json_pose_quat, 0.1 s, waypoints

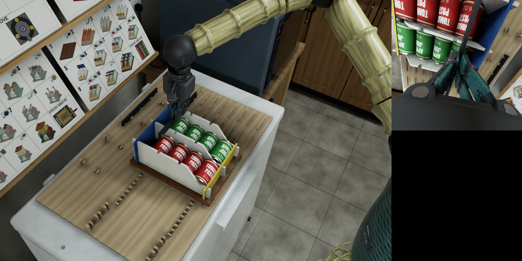R 736 -327 1034, 1 -1 -100, 92 -39 1, 5. Camera 600 485 1884, 6 -66 -75, -99 -14 4
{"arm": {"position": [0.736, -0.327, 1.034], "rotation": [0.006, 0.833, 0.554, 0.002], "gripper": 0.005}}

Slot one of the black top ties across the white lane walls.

{"arm": {"position": [0.678, -0.264, 1.031], "rotation": [0.004, 0.833, 0.554, -0.002], "gripper": 0.000}}
